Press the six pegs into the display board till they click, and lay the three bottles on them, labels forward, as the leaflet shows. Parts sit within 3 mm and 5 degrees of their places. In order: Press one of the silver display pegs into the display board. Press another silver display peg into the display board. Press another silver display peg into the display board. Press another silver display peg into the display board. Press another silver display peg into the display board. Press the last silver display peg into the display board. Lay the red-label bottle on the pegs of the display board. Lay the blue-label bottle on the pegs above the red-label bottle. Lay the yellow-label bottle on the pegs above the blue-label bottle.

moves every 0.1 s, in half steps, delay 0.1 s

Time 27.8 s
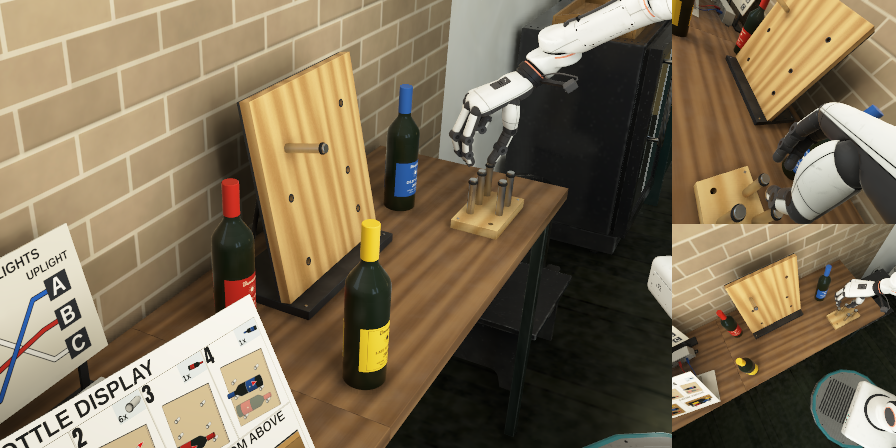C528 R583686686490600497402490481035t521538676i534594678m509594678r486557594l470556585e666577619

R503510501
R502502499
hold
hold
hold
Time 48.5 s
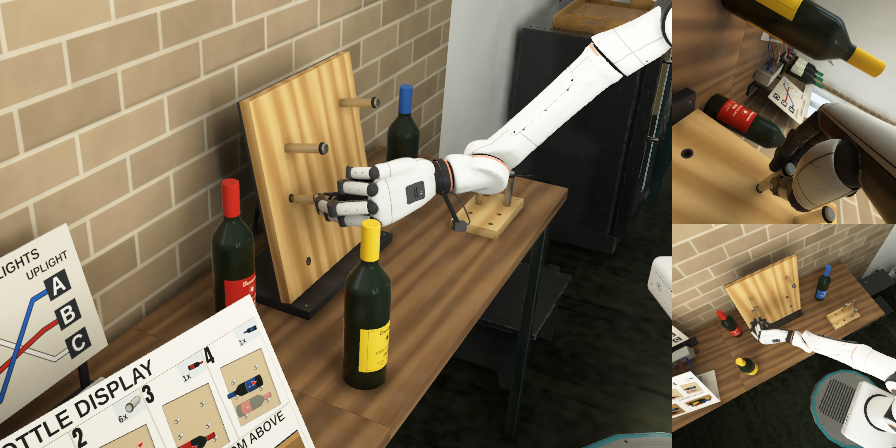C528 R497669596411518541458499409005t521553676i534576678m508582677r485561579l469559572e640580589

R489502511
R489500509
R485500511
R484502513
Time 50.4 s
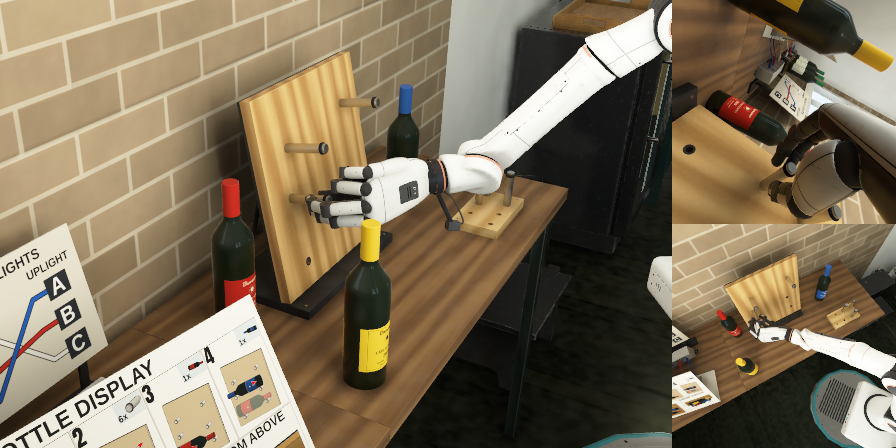C528 R495669597411518541458499409032t521541676i534594678m508596677r486559583l469558575e638581590

Rm501498500l501498508
R506498499r500500503l501499506
R523492488i500499501r500500503
R546486476r500500503
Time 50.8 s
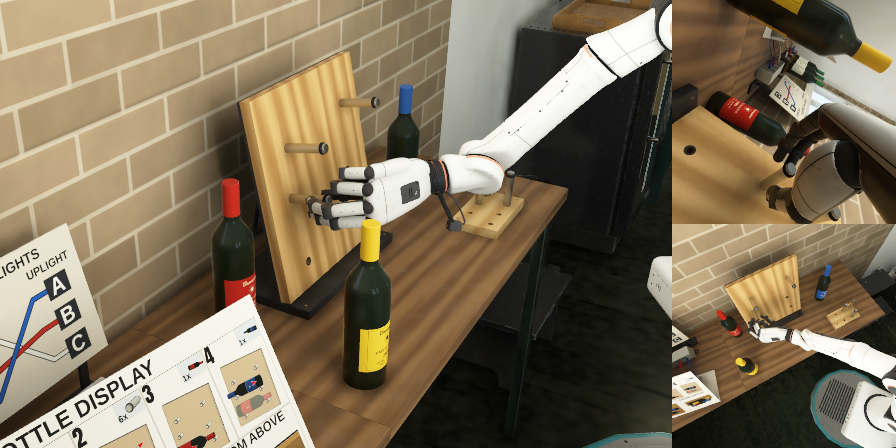C528 R497669596411518541458499409034t521539676i534594678m509594677r486558589l469556583e640580589

R564480472497500499500r500500503l501500501
R574482479494502496500r500500503
R574484510486508493500r500500503
R571490544477512488500r500499502
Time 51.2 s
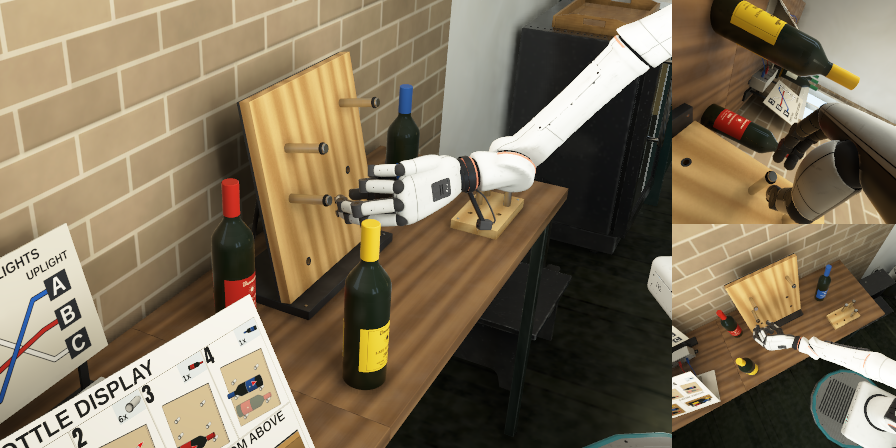C528 R512666593412523542456495410034t521539676i534594678m509594677r486558593l470556584e653573587

R568494577470516485500
R569496599463520481500
R566498609461522480500
R564500609463522479500
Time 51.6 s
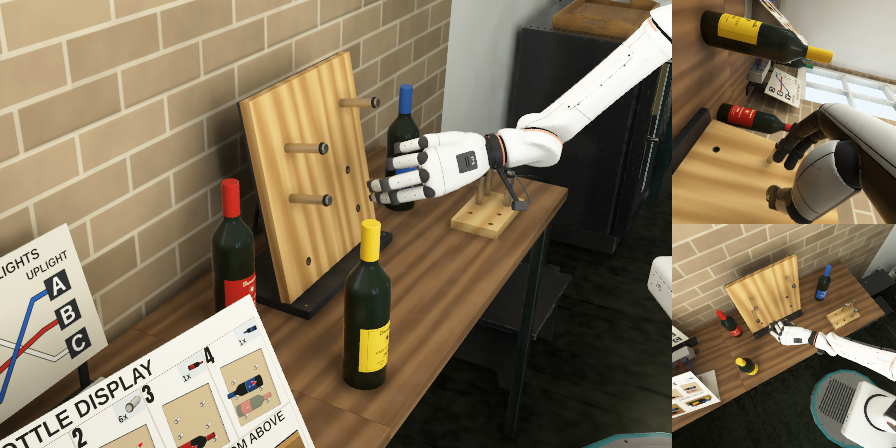C528 R527666612422545544443479420034t521539676i534594678m509594677r486557594l470556584e666569589

R564504608465524480500
R561506607466526482500
R560506605468526481500
R559506601470526480500
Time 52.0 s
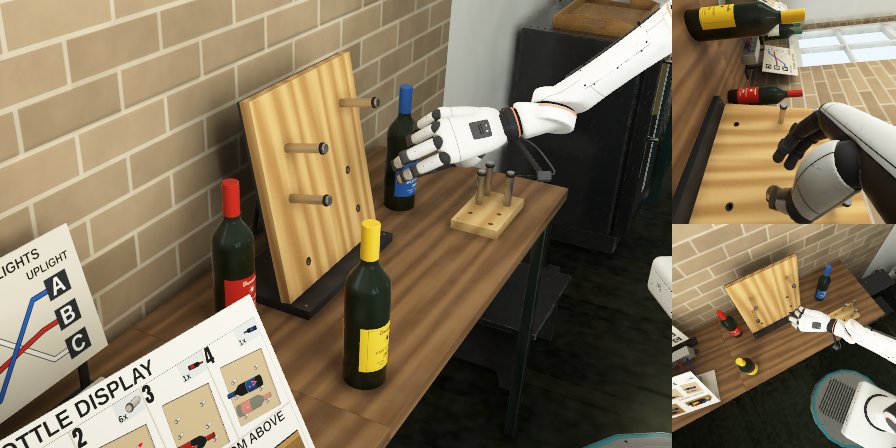C528 R543669637439568540426469440034t521539676i534594678m509594677r486557594l470556584e672568591

R559504597471526482500
R558506595471526482500
R559508592471526482500
R559508592471526484500
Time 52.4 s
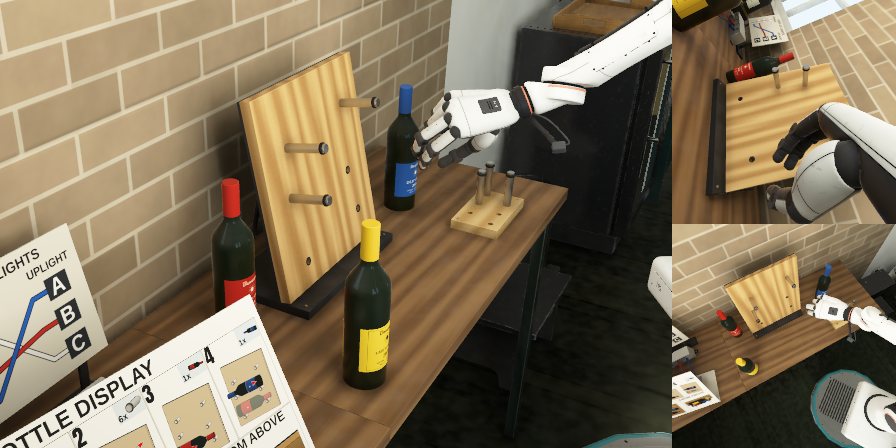C528 R555671654453581534415467459034t521539676i534594678m509594677r486557594l470556584e674568594

R560508590473526483500
R563510591472528481500
R565512590472530481500
R567514591474530481500
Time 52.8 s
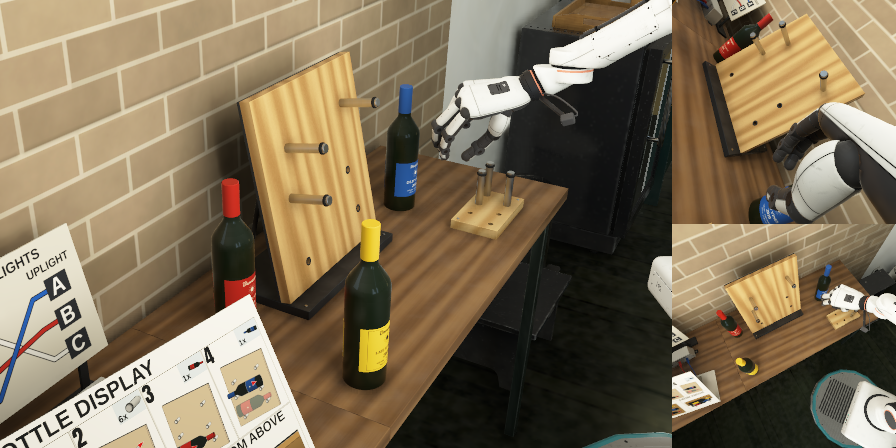C528 R569674673468592522406472483034t521539676i534594678m509594677r486557594l470556584e674569600

R568516588474528481500
R568518586474528481500
R563526580475528482500
R558536569480526483500
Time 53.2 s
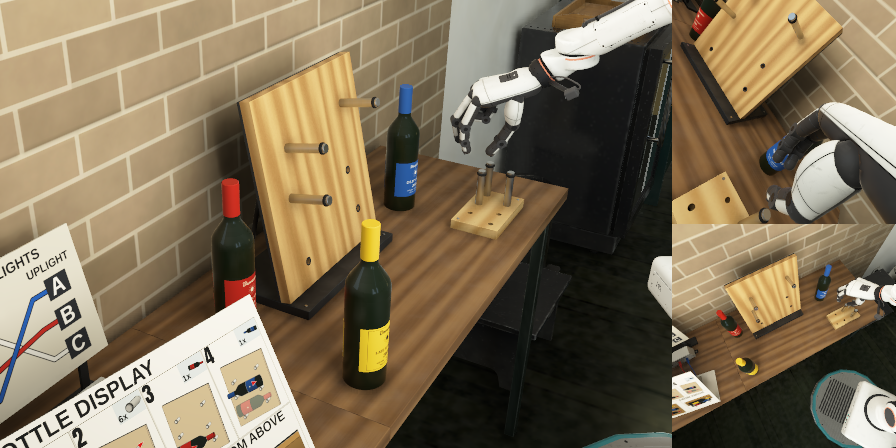C528 R586681692486599505402485510034t521539676i534594678m509594677r486557594l470556584e672572610

R538540543488516488500
R517534519495508493500
R507522506
R503510501
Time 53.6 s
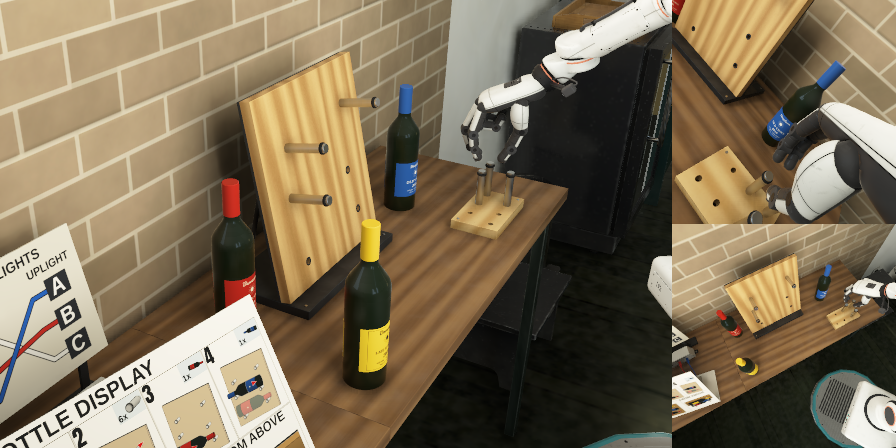C528 R590687696490599501402490516034t521539676i534594678m509594677r486557594l470556584e670575616

R502502499
hold
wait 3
R501500497
R500500496
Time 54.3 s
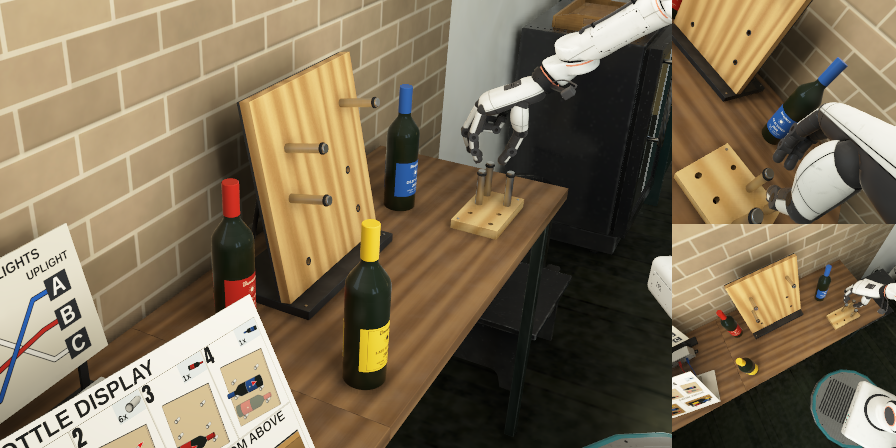C528 R590687696490600501402490516034t521539676i534594678m509594677r486557594l470556584e670575616

hold
hold
hold
R491514495
R482530494t500501501i500496500m500498501
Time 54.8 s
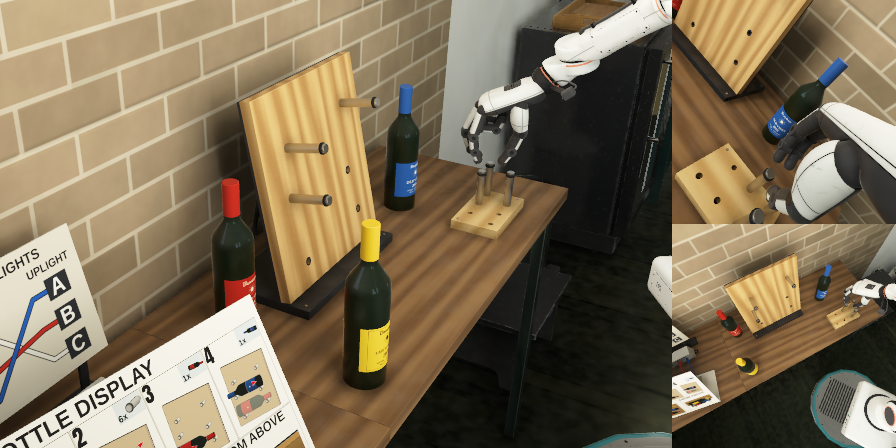C528 R589689696490599501402490516034t521539676i534594678m509594677r486557594l470556584e669575616

R482544494t500503501i500494500m500496501
R488546497t500504500i500494499m500495500
R497542497t500506500i500493500m500494500
R499530498t500505500i500494500m500494500
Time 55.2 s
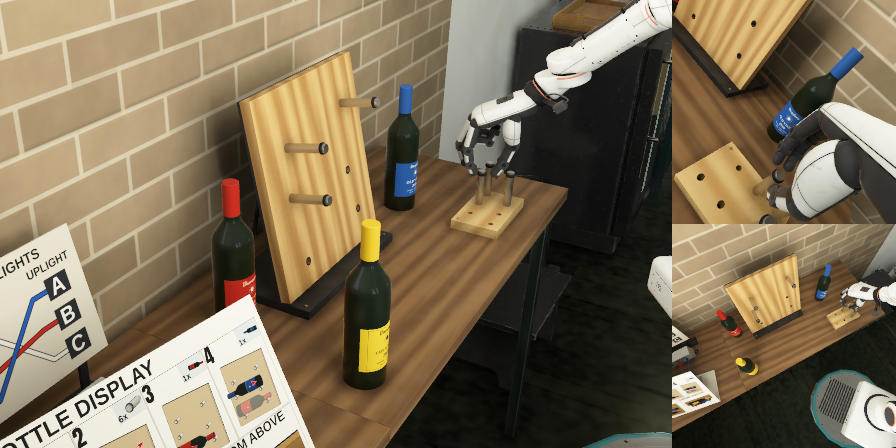C528 R586699695491600501402491516024t521542677i534587678m509589678r486557594l470556584e666578621

R501514497502502499500t500504500m500495500
R501504497t500505500i500494500m500494500
R501498497500500500500t500505500i500494500m500494500
Rt500505500i500494500m500494500
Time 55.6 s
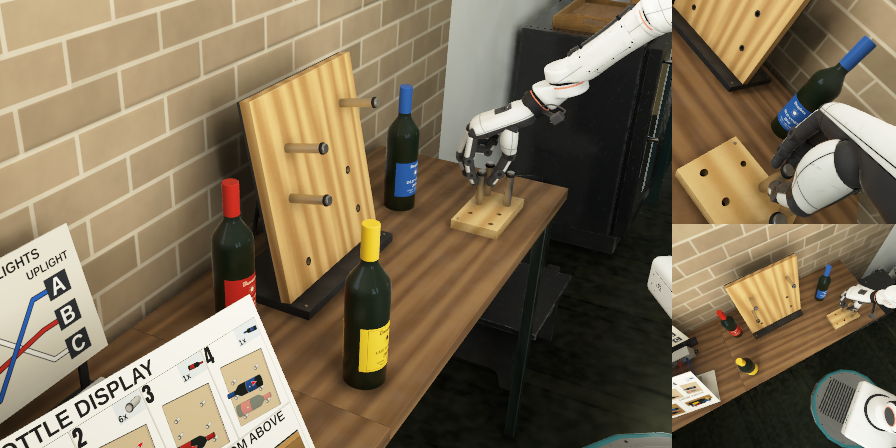C528 R586701695491600501402491517012t521548677i534580679m509582679r486557594l470556584e665578622

Rt500500499i500493499m500499499
Rt501508497i499496498m499496497r500501499l500500499
Rt501516495i498495497m499493496r500500496l500500496
Rl501500496
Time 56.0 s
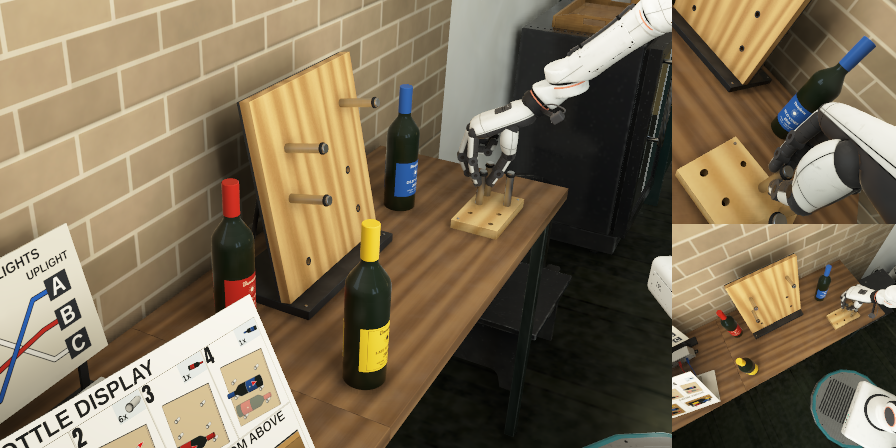C528 R586701695491600501402491516008t521548676i534575678m509581678r486557593l470556584e665578622

Rr500500496l501501496
Rt501513496m500492497r500500496l501501496
Rr500501496
Rr500501496l501501497
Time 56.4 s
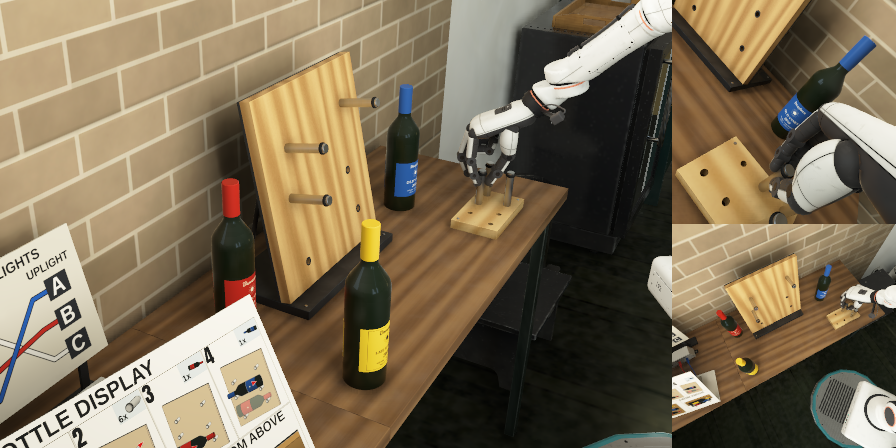C528 R586701695491600501402491517007t522550676i533577677m509581678r486557587l470557578e665578622

R500494500r500501496l500501497
R500472500
R498448496t500513496r500501496l500501497
R494426492505494502500t500514496l500501497
